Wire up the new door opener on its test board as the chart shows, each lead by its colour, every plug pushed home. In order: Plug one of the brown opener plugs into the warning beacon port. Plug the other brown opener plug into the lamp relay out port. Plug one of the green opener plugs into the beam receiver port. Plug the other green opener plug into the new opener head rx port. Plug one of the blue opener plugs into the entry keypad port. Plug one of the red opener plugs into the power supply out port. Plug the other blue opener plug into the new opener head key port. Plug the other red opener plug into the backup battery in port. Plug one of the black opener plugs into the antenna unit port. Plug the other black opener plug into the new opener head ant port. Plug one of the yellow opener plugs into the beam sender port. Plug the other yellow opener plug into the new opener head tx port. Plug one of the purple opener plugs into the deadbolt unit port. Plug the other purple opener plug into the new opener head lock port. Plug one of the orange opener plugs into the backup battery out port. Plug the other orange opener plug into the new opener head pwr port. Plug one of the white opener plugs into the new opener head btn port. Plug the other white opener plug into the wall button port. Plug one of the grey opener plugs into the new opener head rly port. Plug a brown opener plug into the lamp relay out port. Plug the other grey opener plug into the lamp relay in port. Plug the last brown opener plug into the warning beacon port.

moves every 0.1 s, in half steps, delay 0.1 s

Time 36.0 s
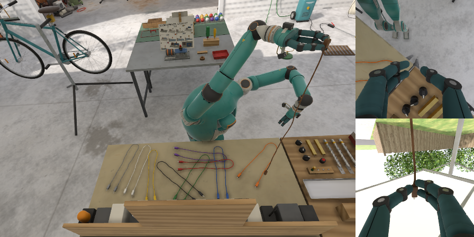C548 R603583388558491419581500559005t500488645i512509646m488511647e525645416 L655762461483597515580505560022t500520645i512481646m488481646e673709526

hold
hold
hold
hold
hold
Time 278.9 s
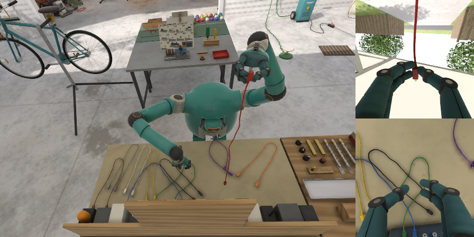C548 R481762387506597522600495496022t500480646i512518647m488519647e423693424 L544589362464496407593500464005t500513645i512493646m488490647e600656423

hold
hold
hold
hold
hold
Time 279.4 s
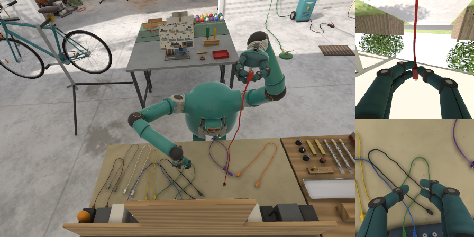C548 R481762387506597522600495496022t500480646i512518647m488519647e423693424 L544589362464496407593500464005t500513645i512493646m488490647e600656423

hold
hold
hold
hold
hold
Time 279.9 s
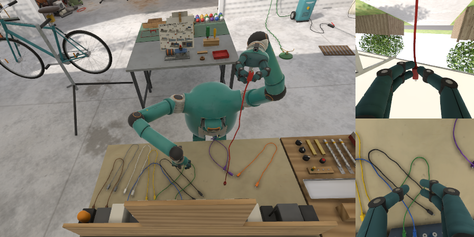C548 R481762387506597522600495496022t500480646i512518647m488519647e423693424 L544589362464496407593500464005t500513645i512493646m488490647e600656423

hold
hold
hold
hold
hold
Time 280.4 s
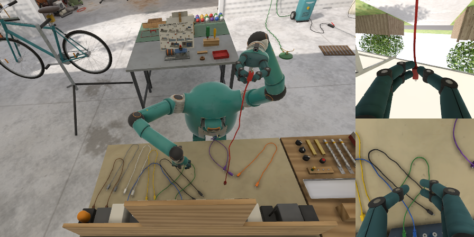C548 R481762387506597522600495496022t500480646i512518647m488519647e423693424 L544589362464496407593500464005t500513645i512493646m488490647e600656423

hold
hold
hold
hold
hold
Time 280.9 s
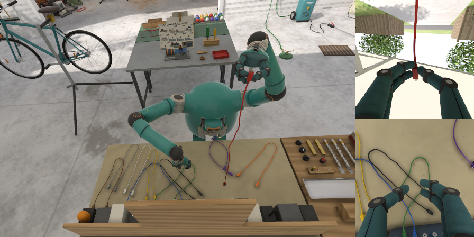C548 R481762387506597522600495496022t500480646i512518647m488519647e423693424 L544589362464496407593500464005t500513645i512493646m488490647e600656423

hold
hold
hold
hold
hold
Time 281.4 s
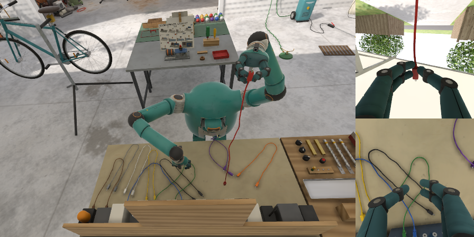C548 R481762387506597522600495496022t500480646i512518647m488519647e423693424 L544589362464496407593500464005t500513645i512493646m488490647e600656423

hold
hold
hold
hold
hold
hold
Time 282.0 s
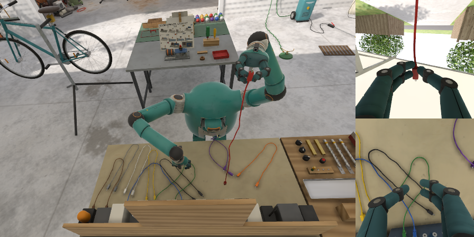C548 R481762387506597522600495496022t500480646i512518647m488519647e423693424 L544589362464496407593500464005t500513645i512493646m488490647e600656423

hold
hold
hold
hold
hold
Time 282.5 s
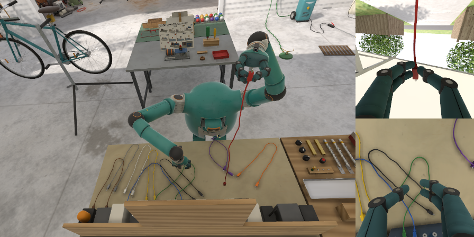C548 R481762387506597522600495496022t500480646i512518647m488519647e423693424 L544589362464496407593500464005t500513645i512493646m488490647e600656423

hold
hold
hold
hold
hold
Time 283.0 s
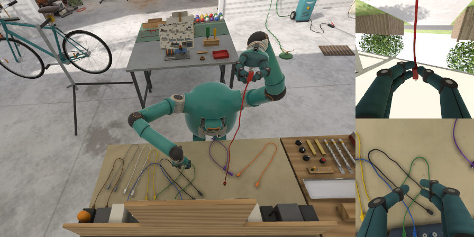C548 R481762387506597522600495496022t500480646i512518647m488519647e423693424 L544589362464496407593500464005t500513645i512493646m488490647e600656423

hold
hold
hold
hold
hold
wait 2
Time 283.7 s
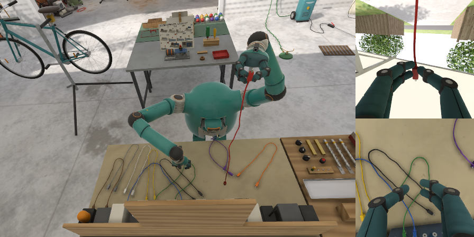C548 R481762387506597522600495496022t500480646i512518647m488519647e423693424 L544589362464496407593500464005t500513645i512493646m488490647e600656423

hold
hold
hold
hold
hold
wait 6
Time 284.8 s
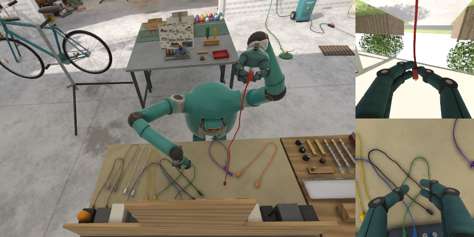C548 R481762387506597522600495496022t500480646i512518647m488519647e423693424 L544589362464496407593500464005t500513645i512493646m488490647e600656423

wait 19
L482504518502504498500
L467506537504508498500
L457506549504512498500
L453506551504512498500
L453506553504512498500
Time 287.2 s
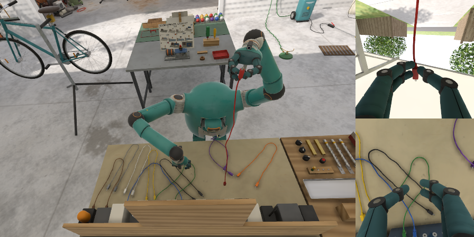C548 R481762387506597522600495496022t500480646i512518647m488519647e423693424 L537590371457499410590500457005t500513645i512493646m488490647e597655424

L451508553504512498500
L451508553504512498500
L453508551506512498500
L453508553504512498500
L453508553504512496500
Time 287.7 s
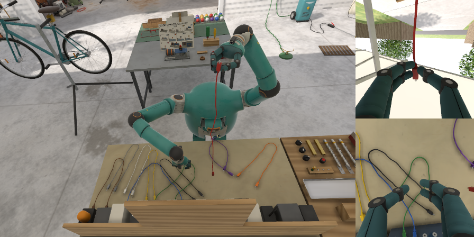C548 R481762387506597522600495496022t500480646i512518647m488519647e423693424 L524592384449503414586500449005t500513645i512493646m488490647e593653426

L453508551504512496500
L451506553504512498500
L451508553504512498500
L455512549504512498500
L465530539504510498500
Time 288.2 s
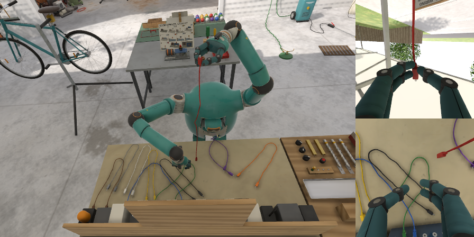C548 R481762387506597522600495496022t500480646i512518647m488519647e423693424 L510594400438508422579500438005t500513645i512493646m488490647e584650430

L481554526504506498500e511516478
L514570514506500496500
L546578511508496492500
L574582514514492488500
L591588520518490486500e576516484
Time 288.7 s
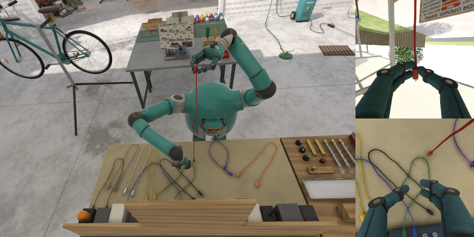C548 R481762387506597522600495496022t500480646i512518647m488519647e423693424 L512612407438515423578500437005t500513645i512493646m488490647e594656422

L597588520520488486500e602504508
L599588520520486486500e619500527
L598590518522486485500e615504537
L596588518522484487500e599512536
L596588516522482487500e591516540
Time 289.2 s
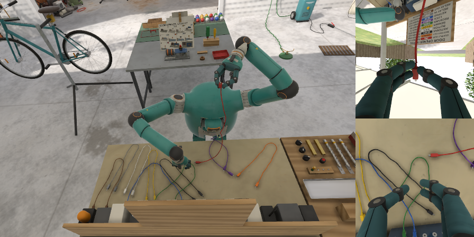C548 R481762387506597522600495496022t500480646i512518647m488519647e423693424 L540637412451536421585500448005t500513645i512493646m488490647e623659428

L596588514522480487500e591518548
L596586514522478489500e583522550
L596588514524476491500e575532542
L596590510524474491500
L596590506522472491500
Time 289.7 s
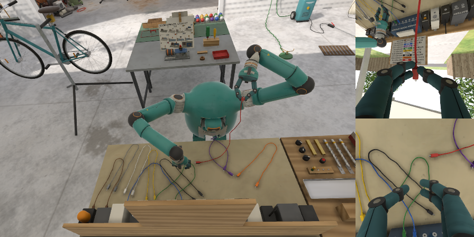C548 R481762387506597522600495496022t500480646i512518647m488519647e423693424 L567663417471555422594501466005t500513645i512493646m488490647e647667440

L596588504522470493500
L596588502522470495500
L596588498522476497500
L598588492522482499500
L598588486522490499500
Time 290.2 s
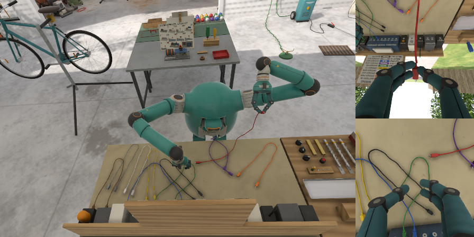C548 R481762387506597522600495496022t500480646i512518647m488519647e423693424 L594688417493571430600501491005t500513645i512493646m488490647e666685459

L598590482522496499500
L595588474522500499500e515550642
L593588464520502500500e500534602
L587588450520502500500
L581590438520502500500
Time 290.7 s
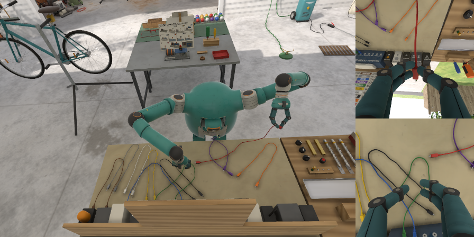C548 R481762387506597522600495496022t500480646i512518647m488519647e423692424 L621713410494584446600503494005t500513645i512493646m488490647e670696491

L570592426520502500500
L558590417520502500500
L546592407522502497500
L534592401522502497500
L522590397522502499500
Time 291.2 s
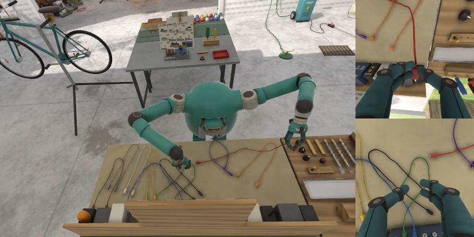C548 R481762387506597522600495496022t500480646i512518647m488519647e423692424 L637739390493594466600504492005t500513645i512493646m488490647e671694474

L513590396520502500500
L504590398520502498500
L496588400518502498500
L490584404516502498500e459532379
L488578410514502498500
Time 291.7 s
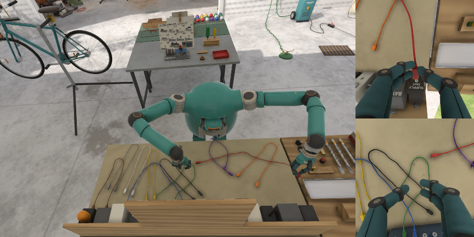C548 R481762387506597522600495496022t500480646i512518647m488519647e423692424 L640764363492599485599506491005t500513645i512493646m488490647e665702440

L488562424508500498500
L491552440504500498500
L493540450
L493532458
L495518474
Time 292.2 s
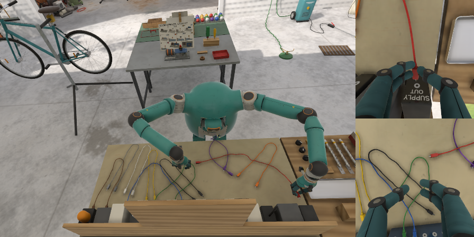C548 R481762387506597522600495496022t500480646i512518647m488519647e423693424 L639780347493599492599506491005t500513645i512493646m488490647e655710423

hold
hold
hold
hold
hold
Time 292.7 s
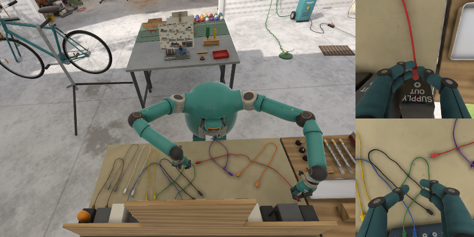C548 R481762387506597522600495496022t500480646i512518647m488519647e423693424 L638781344493599491599506491005t500513645i512493646m488490647e654711422

hold
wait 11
L504508488502500500500
L505512478504502498500
L503510478
L502504482
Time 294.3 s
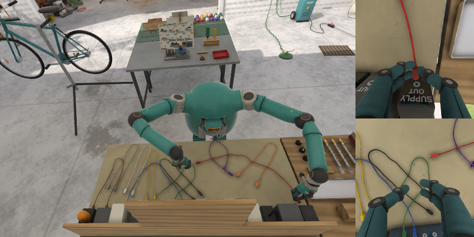C548 R481762387506597522600495496022t500480646i512518647m488519647e423693424 L639783341494600493599505490005t500513645i512493646m488490647e651713418

L502502488
L500502490
L500500490
L500500486
L499500478
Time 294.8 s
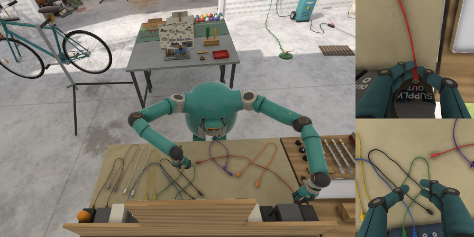C548 R481762387506597522600495496022t500480646i512518647m488519647e423693424 L639783338494600493599505490005t500513645i512493646m488490647e648714415

L499498474
L497498476
hold
hold
hold
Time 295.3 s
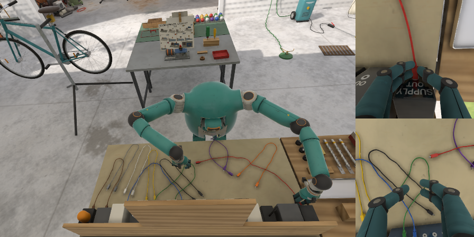C548 R481762388506597522600495496022t500480646i512518647m488519647e423693424 L639783336494600494599505490005t500513644i512492646m488489647e645715413

L500500494
L500500502t500481491m500517492
L500502502t500487494i500508496m500511495
Lt500498498i500497499m500500498
L500500500t500506501i500490501m500493500
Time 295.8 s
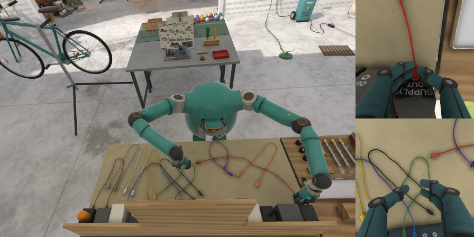C548 R481762387506597522600495496022t500480646i512518647m488519647e423693424 L639783337494600493599505490005t500513645i512492646m488489647e647715414

Lt500507501i500489501m500492500
Lt500508501i500491501m500492500
Lt500504500i500496500m500496500
Lt500501500i500499500m500499500
hold
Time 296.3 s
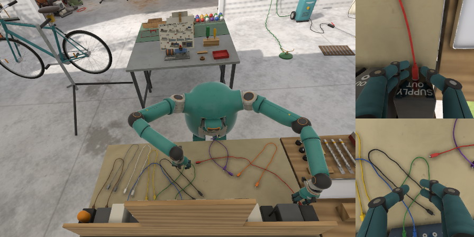C548 R481762387506597522600495496022t500480646i512518647m488519647e423693424 L639783337494600493599505490023t500521645i512481646m488480646e647715415

hold
R474500513 L500480508
R445500527 L498460518
R417500542 L495452544e533460535
R405500548 L486460568502500500500
R417500544500498500500 L452468571506498500500
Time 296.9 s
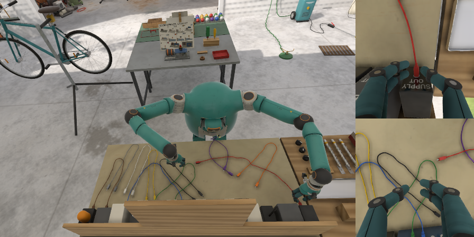C548 R467762394506597522600495496022t500480646i512518647m488519647e411693438 L639775344494600493599505490023t500521645i512481646m488481646e654707423

R439500531 L416480564510498500500
R466500515 L393484553512498500500
L385486545512498500500
L383488543512498500500e471484473
L387488543512498500500
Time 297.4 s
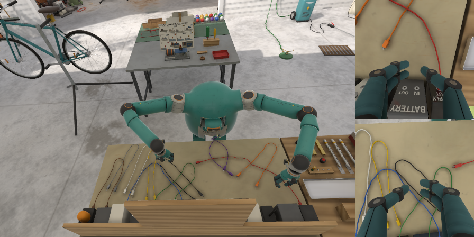C548 R456762400506597522600495497022t500480646i512518647m488519647e407694445 L613770360495600501600505492023t500521645i512481646m488481646e652703422

R500500500 L385486543512498500500
L385486543512496500500
L385488543512496500500
L385488543510498502500e443490459
L385488545512498502500e435488460
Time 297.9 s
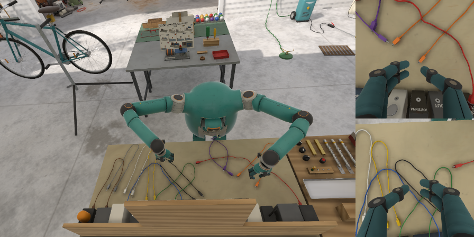C548 R456762400506597522600495497022t500480646i512518647m488519647e407694445 L581766372496599512600505496023t500521645i512481646m488481646e639701411

L389486543512498500500e429492460
L391486541510498500500e425494462
L399490538510496500500e429496468
L419490530508498502500
L443492521504498502500
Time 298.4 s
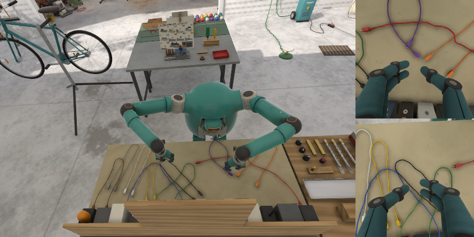C548 R456762400506597522600495497022t500480646i512518647m488519647e407694445 L551763383496598521600504499023t500521645i512481646m488481646e620699401

L470496513
L492500504502500500500
hold
L502502498
hold
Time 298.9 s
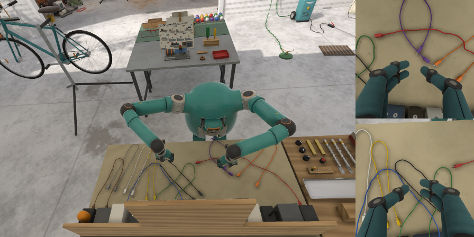C548 R456762400506597522600495497022t500480646i512518647m488519647e407694445 L546762385496597523600504499023t500521645i512481646m488481646e617699400

hold
hold
L500500500 B500496500
B500489500
B500482500
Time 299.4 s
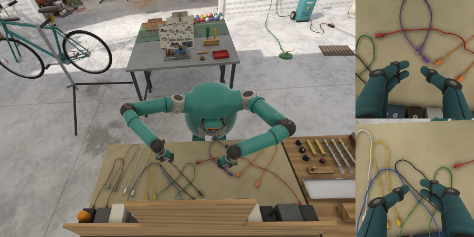C548 R455762400506597522600495497022t500480646i512518647m488519647e405694445 L545762385495597523600505499023t500521645i512481646m488481646e615699400

B500476500
B500472500
B500469500
B500468500
B499469500
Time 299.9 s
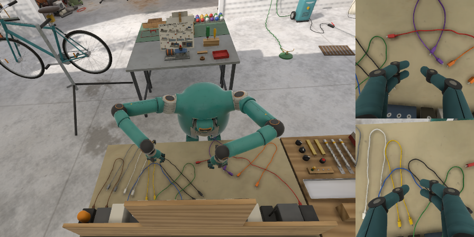C548 R439762400506597522600495497022t500480646i512518647m488519647e389694446 L528762386496597523600505499023t500521645i512481646m488481646e599699401

B499471500
B500475500
B500481500
B500488500
hold
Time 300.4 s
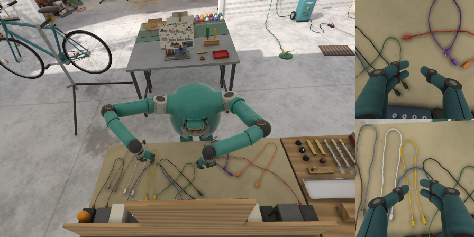C548 R426762401506597522600494497022t500480646i512518647m488519647e377694446 L515762386496597523600504499023t500521645i512481646m488481646e587699401

hold
hold
hold
hold
L494510514494522500500
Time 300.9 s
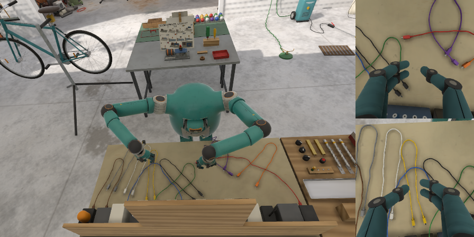C548 R426762401506597522600495497022t500480646i512518647m488519647e377694446 L516762386496597523600505499023t500521645i512481646m488481646e587699401

L491520528488544502500
L489526536486556502500
L489528540486562504500
L487530542486564506500e496506498
L487530542486564508500e498506498
